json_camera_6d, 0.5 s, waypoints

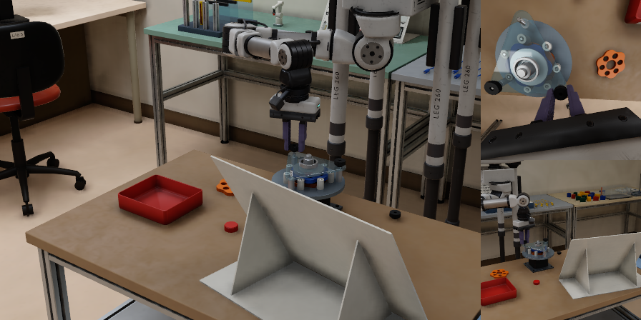R 130 -35 1732, 2 92 40, -93 -13 33, 24. Base. Camera 1591, -1 -92 -40
{"arm": {"position": [0.130, -0.035, 1.732], "rotation": [-0.354, 0.381, -0.854, -0.935, -0.127, 0.332], "gripper": 0.024}, "base": [0.000, 0.000, 0.000]}

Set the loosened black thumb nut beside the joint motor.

{"arm": {"position": [0.130, -0.035, 1.732], "rotation": [-0.013, 0.404, -0.915, -1.000, 0.012, 0.020], "gripper": 0.000}, "base": [0.000, 0.000, 0.000]}
